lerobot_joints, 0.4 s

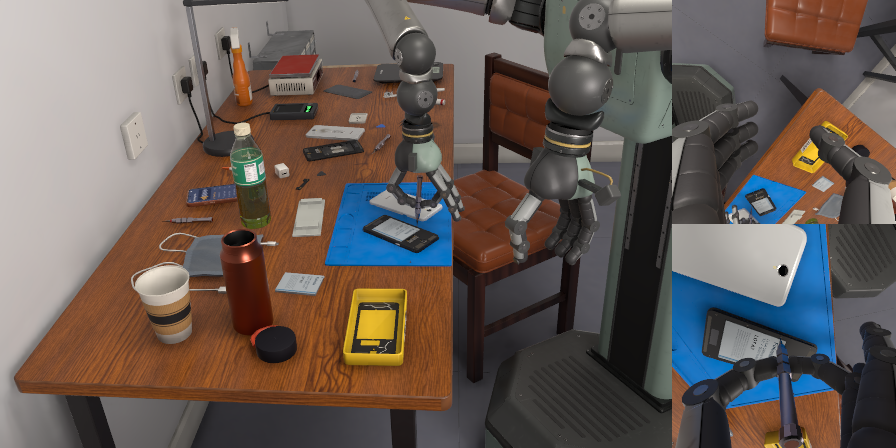R joints 107 40 -117 129 -66 -2 38, 412 -158 58, 5 6 -100, -74 67 0, 5, tips 0 -13 129, 23 81 144, 0 10 131, -23 81 144. L joints 139 55 -126 125 -75 15 -26, 472 292 216, 18 0 -98, 98 -2 18, 52, tips 0 36 145, 23 -34 146, 0 -34 146, -23 -34 146. Torso joints 630. Base. Camera 1056 971 770, -33 -80 -49, -90 42 -8
{"right_j1.pos": 107.3, "right_j2.pos": 39.8, "right_j3.pos": -116.8, "right_j4.pos": 128.9, "right_j5.pos": -66.3, "right_j6.pos": -1.7, "right_j7.pos": 38.4, "right_grip.pos": 4, "right_thumb_x.pos": 0.0, "right_thumb_y.pos": -12.9, "right_thumb_z.pos": 128.8, "right_index_x.pos": 23.0, "right_index_y.pos": 80.6, "right_index_z.pos": 144.5, "right_middle_x.pos": 0.0, "right_middle_y.pos": 9.9, "right_middle_z.pos": 130.7, "right_ring_x.pos": -23.0, "right_ring_y.pos": 81.0, "right_ring_z.pos": 144.3, "left_j1.pos": 139.1, "left_j2.pos": 55.2, "left_j3.pos": -126.2, "left_j4.pos": 125.2, "left_j5.pos": -75.5, "left_j6.pos": 14.9, "left_j7.pos": -25.7, "left_grip.pos": 42, "left_thumb_x.pos": 0.0, "left_thumb_y.pos": 35.9, "left_thumb_z.pos": 145.2, "left_index_x.pos": 23.0, "left_index_y.pos": -34.2, "left_index_z.pos": 146.4, "left_middle_x.pos": 0.0, "left_middle_y.pos": -34.3, "left_middle_z.pos": 146.5, "left_ring_x.pos": -23.0, "left_ring_y.pos": -34.5, "left_ring_z.pos": 146.2, "t1.pos": 629.7, "forward.pos": 0.0, "left.pos": 0.0, "turn_left.pos": 0.0}

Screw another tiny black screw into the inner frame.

{"right_j1.pos": 104.9, "right_j2.pos": 36.6, "right_j3.pos": -113.7, "right_j4.pos": 127.9, "right_j5.pos": -71.4, "right_j6.pos": -3.3, "right_j7.pos": 97.1, "right_grip.pos": 0, "right_thumb_x.pos": 0.0, "right_thumb_y.pos": 9.0, "right_thumb_z.pos": 111.1, "right_index_x.pos": 23.0, "right_index_y.pos": 81.5, "right_index_z.pos": 143.9, "right_middle_x.pos": 0.0, "right_middle_y.pos": -23.3, "right_middle_z.pos": 99.2, "right_ring_x.pos": -23.0, "right_ring_y.pos": 81.5, "right_ring_z.pos": 143.9, "left_j1.pos": 139.1, "left_j2.pos": 55.2, "left_j3.pos": -126.2, "left_j4.pos": 125.2, "left_j5.pos": -75.5, "left_j6.pos": 15.0, "left_j7.pos": -25.7, "left_grip.pos": 41, "left_thumb_x.pos": 0.0, "left_thumb_y.pos": 36.0, "left_thumb_z.pos": 145.1, "left_index_x.pos": 23.0, "left_index_y.pos": -34.3, "left_index_z.pos": 146.3, "left_middle_x.pos": 0.0, "left_middle_y.pos": -34.0, "left_middle_z.pos": 146.6, "left_ring_x.pos": -23.0, "left_ring_y.pos": -34.3, "left_ring_z.pos": 146.7, "t1.pos": 629.5, "forward.pos": 0.1, "left.pos": 0.0, "turn_left.pos": 0.0}
